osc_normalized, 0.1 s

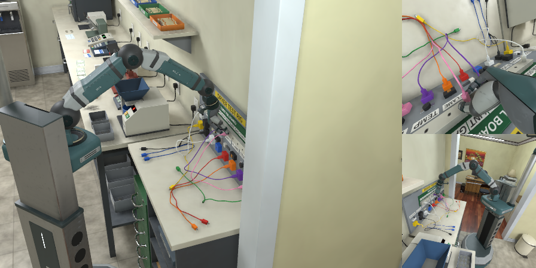R 552 -450 1061, 2 -74 -67, 44 61 -66, 10, tips 16 28 124, 16 63 124, 7 41 69. Base. Camera -944 -1195 2007, 75 44 -50, 50 -86 0

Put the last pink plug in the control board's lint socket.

[-0.009, 0.037, 0.045, 0.001, 0.000, 0.017, 0.73, 0.000, 0.000, 0.000, -0.008, 0.004, -0.001, -0.006, -0.002, 0.008, 0.000, 0.000, 0.000]
